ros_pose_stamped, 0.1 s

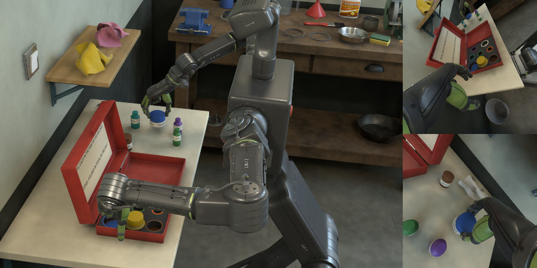R 402 -326 911, 1 -1 -100, 95 30 0, 50, tips 15 13 125, 24 78 125, 6 78 125, -10 41 56, -22 41 51. L 321 400 1004, 1 1 -100, -35 94 0, 63, tips 15 -8 125, 24 -85 126, 7 -86 126, -10 -40 66, -22 -39 60. Base. Camera -25 1432 1965, 12 -84 -53, -98 -17 5
right_pose: {position: {x: 0.4022, y: -0.3258, z: 0.9112}, orientation: {x: 0.590, y: 0.808, z: -0.003, w: 0.006}}
right_gripper: {position: 0.0502}
right_thumb: {thumb_x: 0.0150, thumb_y: 0.0130, thumb_z: 0.1245}
right_index: {index_x: 0.0239, index_y: 0.0781, index_z: 0.1254}
right_middle: {middle_x: 0.0060, middle_y: 0.0783, middle_z: 0.1253}
right_ring: {ring_x: -0.0095, ring_y: 0.0415, ring_z: 0.0561}
right_little: {little_x: -0.0217, little_y: 0.0413, little_z: 0.0510}
left_pose: {position: {x: 0.3206, y: 0.3999, z: 1.0038}, orientation: {x: -0.178, y: 0.984, z: 0.002, w: 0.007}}
left_gripper: {position: 0.0626}
left_thumb: {thumb_x: 0.0146, thumb_y: -0.0079, thumb_z: 0.1245}
left_index: {index_x: 0.0240, index_y: -0.0853, index_z: 0.1256}
left_middle: {middle_x: 0.0065, middle_y: -0.0857, middle_z: 0.1258}
left_ring: {ring_x: -0.0098, ring_y: -0.0400, ring_z: 0.0660}
left_little: {little_x: -0.0216, little_y: -0.0393, little_z: 0.0596}
base: {forward: 0.0000, left: 0.0000, turn_left: 0.000}

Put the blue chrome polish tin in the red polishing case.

right_pose: {position: {x: 0.4010, y: -0.3148, z: 0.9317}, orientation: {x: 0.584, y: 0.812, z: -0.001, w: 0.002}}
right_gripper: {position: 0.0356}
right_thumb: {thumb_x: 0.0163, thumb_y: 0.0342, thumb_z: 0.1214}
right_index: {index_x: 0.0227, index_y: 0.0678, index_z: 0.1242}
right_middle: {middle_x: 0.0060, middle_y: 0.0680, middle_z: 0.1230}
right_ring: {ring_x: -0.0105, ring_y: 0.0433, ring_z: 0.0554}
right_little: {little_x: -0.0213, little_y: 0.0409, little_z: 0.0518}
left_pose: {position: {x: 0.3206, y: 0.4000, z: 1.0037}, orientation: {x: -0.178, y: 0.984, z: 0.001, w: 0.007}}
left_gripper: {position: 0.0628}
left_thumb: {thumb_x: 0.0148, thumb_y: -0.0074, thumb_z: 0.1246}
left_middle: {middle_x: 0.0065, middle_y: -0.0859, middle_z: 0.1258}
left_ring: {ring_x: -0.0099, ring_y: -0.0401, ring_z: 0.0655}
left_little: {little_x: -0.0213, little_y: -0.0393, little_z: 0.0596}
base: {forward: -0.0001, left: -0.0001, turn_left: 0.000}
